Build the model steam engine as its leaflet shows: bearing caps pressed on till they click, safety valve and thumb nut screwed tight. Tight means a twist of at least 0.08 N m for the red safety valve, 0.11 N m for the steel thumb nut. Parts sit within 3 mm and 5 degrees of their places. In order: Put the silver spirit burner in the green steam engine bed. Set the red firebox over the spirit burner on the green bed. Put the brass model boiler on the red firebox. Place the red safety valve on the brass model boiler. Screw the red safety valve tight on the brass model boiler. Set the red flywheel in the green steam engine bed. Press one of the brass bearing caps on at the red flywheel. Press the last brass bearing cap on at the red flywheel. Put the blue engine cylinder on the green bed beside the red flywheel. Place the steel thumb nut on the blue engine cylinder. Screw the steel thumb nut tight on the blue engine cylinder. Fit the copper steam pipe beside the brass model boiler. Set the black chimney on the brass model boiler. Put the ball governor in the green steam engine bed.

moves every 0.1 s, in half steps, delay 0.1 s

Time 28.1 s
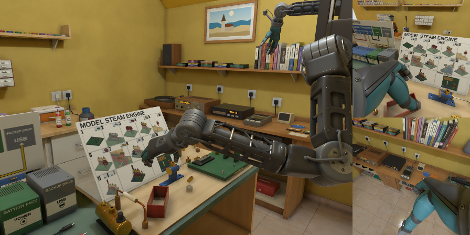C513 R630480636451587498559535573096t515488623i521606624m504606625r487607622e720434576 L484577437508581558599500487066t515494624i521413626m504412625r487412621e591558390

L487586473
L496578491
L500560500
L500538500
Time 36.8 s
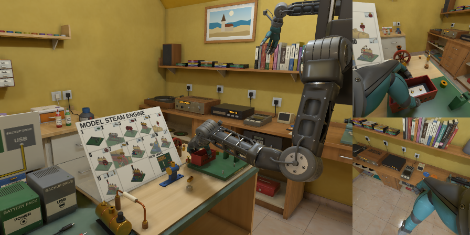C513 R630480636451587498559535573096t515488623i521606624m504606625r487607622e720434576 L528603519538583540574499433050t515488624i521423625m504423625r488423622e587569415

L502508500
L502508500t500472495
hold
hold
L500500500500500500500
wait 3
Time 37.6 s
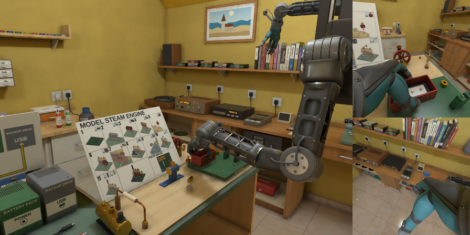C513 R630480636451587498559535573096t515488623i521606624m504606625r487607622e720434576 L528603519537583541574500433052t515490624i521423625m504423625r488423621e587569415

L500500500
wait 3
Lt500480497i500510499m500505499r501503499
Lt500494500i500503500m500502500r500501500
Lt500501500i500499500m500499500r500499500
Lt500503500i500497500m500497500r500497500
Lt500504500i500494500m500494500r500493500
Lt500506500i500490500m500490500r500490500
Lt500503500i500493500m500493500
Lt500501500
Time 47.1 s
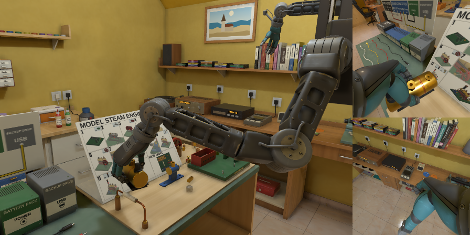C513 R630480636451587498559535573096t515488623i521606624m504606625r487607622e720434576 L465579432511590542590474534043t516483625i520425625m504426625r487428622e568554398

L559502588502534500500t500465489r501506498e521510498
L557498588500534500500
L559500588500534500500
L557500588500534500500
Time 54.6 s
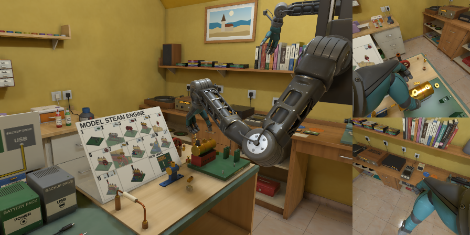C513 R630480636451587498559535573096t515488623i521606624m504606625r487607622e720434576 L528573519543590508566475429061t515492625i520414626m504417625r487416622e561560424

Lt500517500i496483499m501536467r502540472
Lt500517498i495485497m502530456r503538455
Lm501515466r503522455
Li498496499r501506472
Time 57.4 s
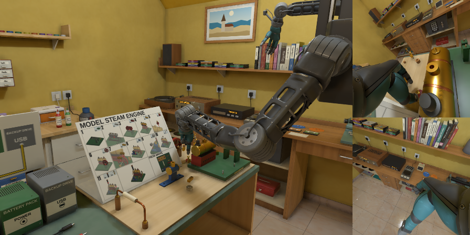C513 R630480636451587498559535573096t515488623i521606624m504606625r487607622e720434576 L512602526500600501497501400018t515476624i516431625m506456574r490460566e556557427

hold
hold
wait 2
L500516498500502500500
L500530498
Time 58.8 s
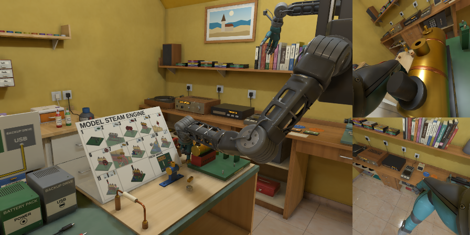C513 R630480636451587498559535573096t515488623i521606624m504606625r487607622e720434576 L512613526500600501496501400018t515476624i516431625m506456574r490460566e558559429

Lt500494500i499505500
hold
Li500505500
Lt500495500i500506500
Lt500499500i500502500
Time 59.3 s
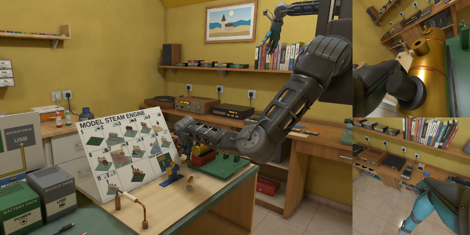C513 R630480636451587498559535573096t515488623i521606624m504606625r487607622e720434576 L512613526500600501496501400010t515471625i515435626m506457574r490460566e559559429

Lt501493498i501507498m500500499r500500499
Lt501487496i502513496m500500497r500500497
Lt502482494i503517494
Lt502483495m500500497r500500497
L500494500t502483495i503517494m500500497r500500497
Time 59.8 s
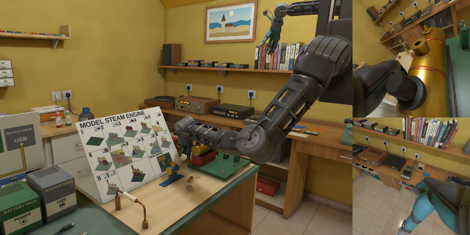C513 R630480636451587498559535573096t515488623i521606624m504606625r487607622e720434576 L512613526500600501496501400008t515470624i515436625m506456572r490460564e559559429

L500472500m500500497
L500446500m500500497r500500497
L500420500500498500500
L504404501500496500500m500500497r500499497e488490489
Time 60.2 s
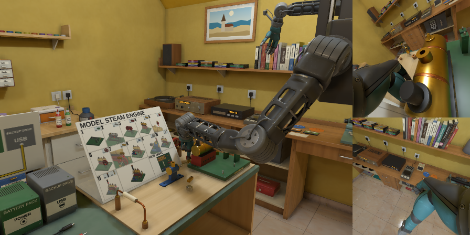C513 R630480636451587498559535573096t515488623i521606624m504606625r487607622e720434576 L512606526500600501496501400008t515470624i516437625m506456568r490460560e557557427

L514396501500488500500
L526400503500480500500
L538414504500472500500m500500497r500499498
L544428505500466500500
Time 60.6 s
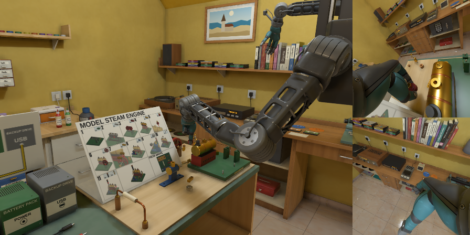C513 R630480636451587498559535573096t515488623i521606624m504606625r487607622e720434576 L516585526500600501507501400008t515470624i516437625m506456566r490459558e556556424

L548446504500462498500
L548458504500462498500m500499499r499499499
L550464506500462500500
L550466506498464500500
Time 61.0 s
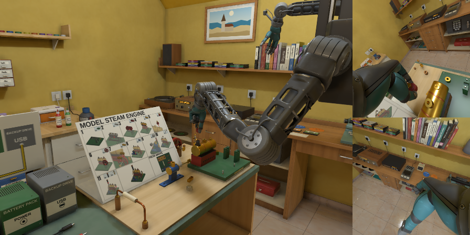C513 R630480636451587498559535573096t515488623i521606624m504606625r487607622e720434576 L526573527500600501534501406009t515470624i516437625m506456563r490457556e560559424

L550472506498464500500
L546484504500464500500
L536516503500472500500
L522548503500484500500
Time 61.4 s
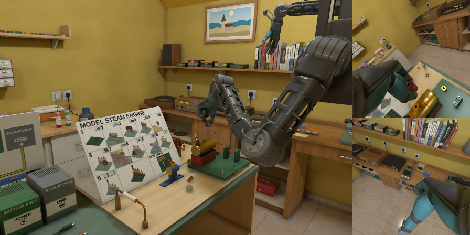C513 R630480636451587498559535573096t515488623i521606624m504606625r487607622e720434576 L536569528500600501557501418009t515470624i516437625m506455563r489457556e565563428

L510554502500494500500
L502540498
L500520500
hold
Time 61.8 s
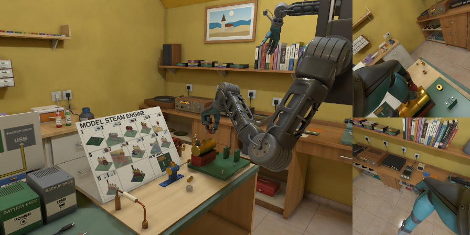C513 R630480636451587498559535573096t515488623i521606624m504606625r487607622e720434576 L538578528500600501561501421009t515470624i516437625m506455563r489457556e568565425

L500500500
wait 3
Lt503482495
hold
hold
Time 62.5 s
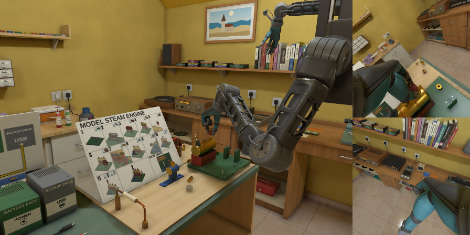C513 R630480636451587498559535573096t515488623i521606624m504606625r487607622e720434576 L538579528500600501561501421009t515470624i516437625m506455563r489457556e568565425

L500502500500498500500
L498508500498496498500
L500512500498496498500
L500510500
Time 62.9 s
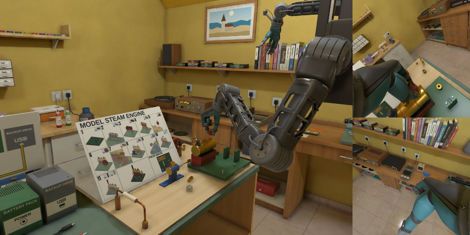C513 R630480636451587498559535573096t515488623i521606624m504606625r487607622e720434576 L538580528501600500562500422009t516470624i516437625m506455563r489457556e569565426

L500506500500498500500
L498504500
L500504500
L500504500
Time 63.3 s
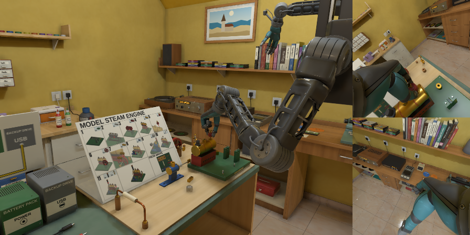C513 R630480636451587498559535573096t515488623i521606624m504606625r487607622e720434576 L537581528501600500563500422009t516470624i516437625m506455563r489457556e569565425

hold
L500502500
L500504500
L500506500
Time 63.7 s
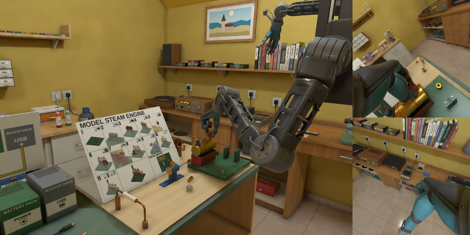C513 R630480636451587498559535573096t515488623i521606624m504606625r487607622e720434576 L538582528501600500563500422009t516470624i516437625m506455563r489457556e569565425

L500508500
L500510500
L500510500
L500508500
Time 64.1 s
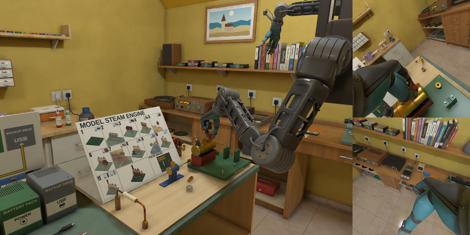C513 R630480636451587498559535573096t515488623i521606624m504606625r487607622e720434576 L538583528501600500563500422009t516470625i516437625m506455563r489457556e570565425

L500500500
hold
hold
hold
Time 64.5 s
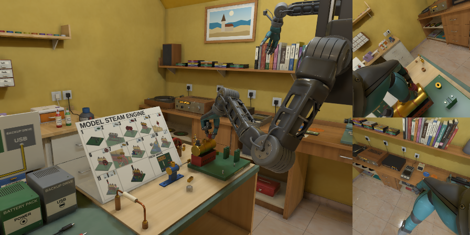C513 R630480636451587498559535573096t515488623i521606624m504606625r487607622e720434576 L537583528501600500563500422010t516471625i516437625m506455563r489457556e570565425

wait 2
Lt501487496i502513496
Lt501495499i501504499m500500501r500500501
Lt500504500i500495500m500500502r500501502
Lt500504500m500500503r500501503
Lt501504500i499497500m500500503
Lr500500502
Li499500500m500500502
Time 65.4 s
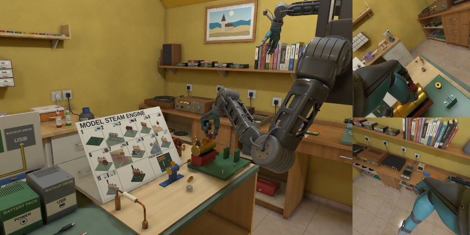C513 R630480636451587498559535573096t515488623i521606624m504606625r487607622e720434576 L538583528501600500563500422016t517475625i515432625m506455567r489458559e570565425

Lt501498500i499502500r500500502
Lt500493499i500507499m500500502
Lt501487498i502513498
Lt500484497i502516497
Lt497486497i502514496m500500501
Li503514496
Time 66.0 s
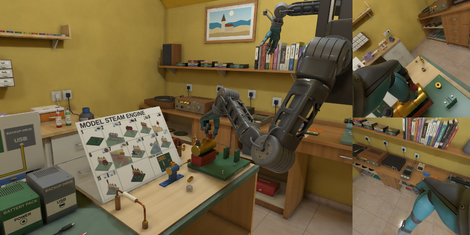C513 R630480636451587498559535573096t515488623i521606624m504606625r487607622e720434576 L537583528501600500563500422009t517471625i515437626m506456568r489458561e570565425

Lt497486496i504514495
Lt497485496i505514495r500500501
Lt497484496i504515495
Lt497483496i503515495m500500501
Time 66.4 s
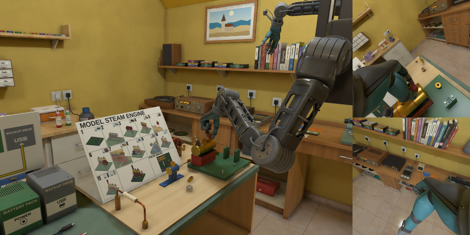C513 R630480636451587498559535573096t515488623i521606624m504606625r487607622e720434576 L538583528501600500563500422009t512470625i520437625m507456569r489458561e570565425

Lt499482497i501516495
Li500516495
Lt503483497
Lt497498500i503502500
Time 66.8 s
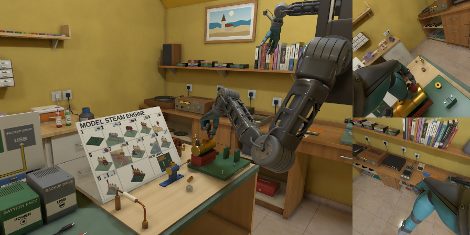C513 R630480636451587498559535573096t515488623i521606624m504606625r487607622e720434576 L538583528501600500563500422003t505466625i526440625m506456570r489458562e570565425

Lt495501500i504499500
Lt497502500
Lt501505500i499496500
Lt509507500i492493500
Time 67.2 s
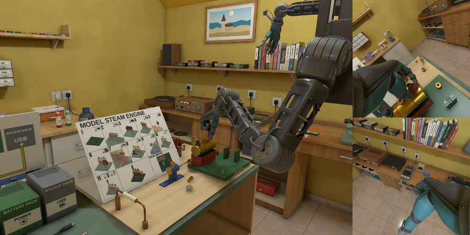C513 R630480636451587498559535573096t515488623i521606624m504606625r487607622e720434576 L537583528501600500563500422004t500467625i531440625m506456570r489458562e570565425

Lt514507500i486493500
Lt515505500i487495500
Lt509498499i492502499
Lt504490498i498510498
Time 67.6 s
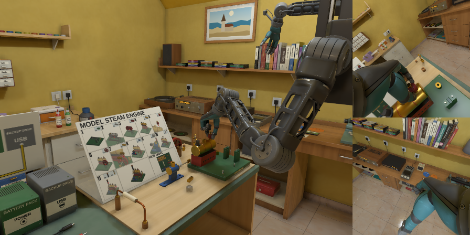C513 R630480636451587498559535573096t515488623i521606624m504606625r487607622e720434576 L537583528501600500563500422015t515474625i516432625m507456570r489458562e570565425

Lt501485497i502516497
Lt497486497i502515496
Li503515496
Lt497486496
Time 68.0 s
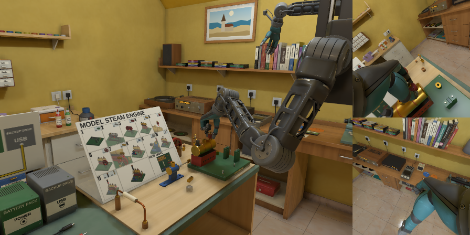C513 R630480636451587498559535573096t515488623i521606624m504606625r487607622e720434576 L537583528501600500563500422010t516471625i515436625m507456570r489458562e570565425

Lt498485496i504515495
Lt498484496i504515495
Lt498483497i504515495
Lt499483497i503516495
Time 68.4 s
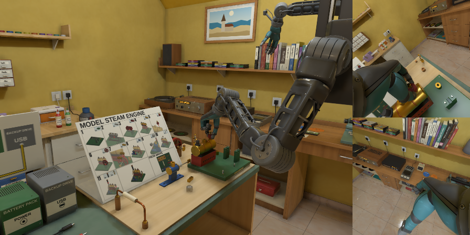C513 R630480636451587498559535573096t515488623i521606624m504606625r487607622e720434576 L538583528501600500563500422008t510470624i520437625m507456570r489458562e570565425

Lt501482497
Li500516495
Lt497497500i503503500
Lt496500500i504500500
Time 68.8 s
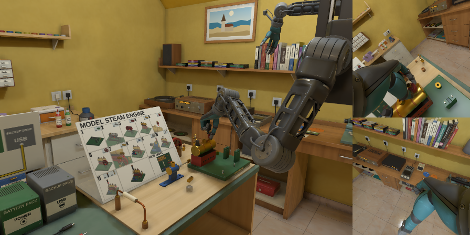C513 R630480636451587498559535573096t515488623i521606624m504606625r487607622e720434576 L538583528501600500563500422002t504465624i527441625m507456570r489458562e570565425

Lt496502500i504498500
Lt500503500i501497500
Lt506507500i495494500
Lt513508500i488493500
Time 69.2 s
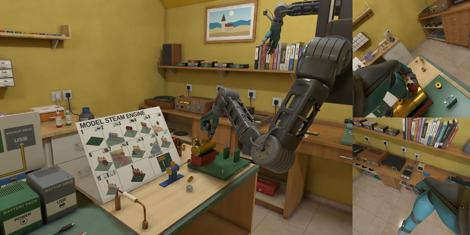C513 R630480636451587498559535573096t515488623i521606624m504606625r487607622e720434576 L537583528501600500563500422005t501468625i530439625m507456570r489458562e570565425

Lt515506500i485494500
Lt511501500i490499500
Lt506493499i496507499
Lt502486497i501514497
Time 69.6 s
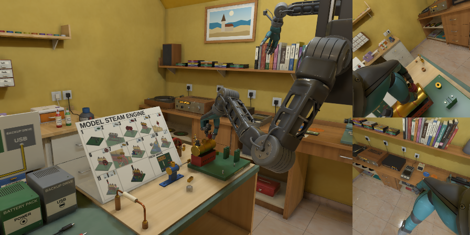C513 R630480636451587498559535573096t515488623i521606624m504606625r487607622e720434576 L537583528501600500563500422014t516473625i515433625m507456570r489458562e570565425

Lt501485496i502516496
Lt497486497
Li503514496
Lt497486497i504515496
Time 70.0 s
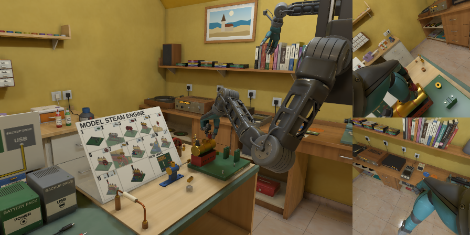C513 R630480636451587498559535573096t515488623i521606624m504606625r487607622e720434576 L538583528501600500563500422009t516470625i515436625m507456570r489458562e570565425

Lt497485496
Lt497484496i504516495
Lt498483497i503516495
Lt499482497i503516495
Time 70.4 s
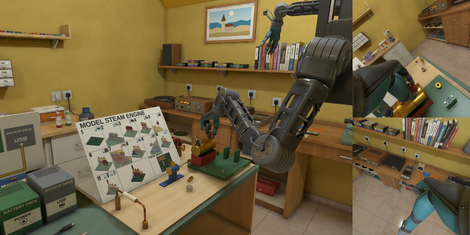C513 R630480636451587498559535573096t515488623i521606624m504606625r487607622e720434576 L538583528501600500563500422008t510470625i522438626m507456570r489458562e570565425

Lt501482497i500516495
Li498515495
Lt497499500i503501500
Lt495502500i504498500
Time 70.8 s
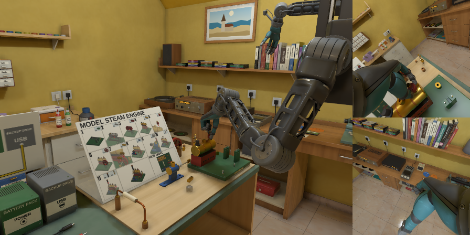C513 R630480636451587498559535573096t515488623i521606624m504606625r487607622e720434576 L538583528501600500563500422001t504465625i528442625m507456570r489458562e570565425

Lt497503500i503497500
Lt502505500i497494500
Lt510507500i490493500
Lt515507500i485494500
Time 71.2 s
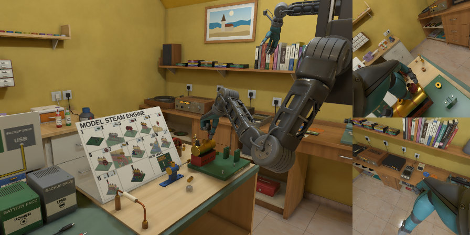C513 R630480636451587498559535573096t515488623i521606624m504606625r487607622e720434576 L537583528501600500563500422008t502469625i529437625m507456570r489458562e570565425

Lt514503500i488497500
Lt508497499i494504499
Lt503489498i499511498
Lt501484496i502516496
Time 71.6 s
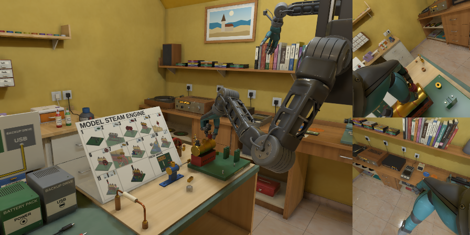C513 R630480636451587498559535573096t515488623i521606624m504606625r487607622e720434576 L537583528501600500563500422012t517472625i515435625m507456570r489458562e570565425

Lt497486497i502515496
hold
Lt496487497i503514496
Lt497486496i504515495
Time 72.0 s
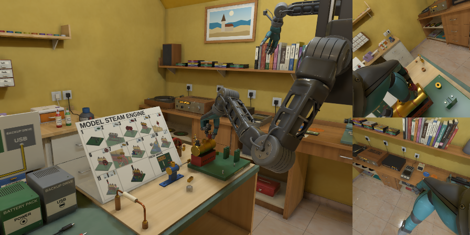C513 R630480636451587498559535573096t515488623i521606624m504606625r487607622e720434576 L538583528501600500563500422009t515470625i515436625m507456570r489458562e570565425

Lt497485496i505515495
Lt498484496i505516495
Lt499483497
Lt501483498i501516496
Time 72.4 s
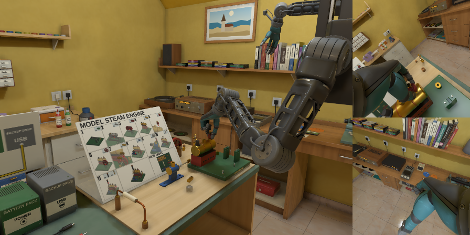C513 R630480636451587498559535573096t515488623i521606624m504606625r487607622e720434576 L538583528501600500563500422006t508469624i524439625m507456570r489458562e570565425

Lt502483498i498515496
Lt497497500i503502500
Lt496500500i504499500
Lt496501499i504498499
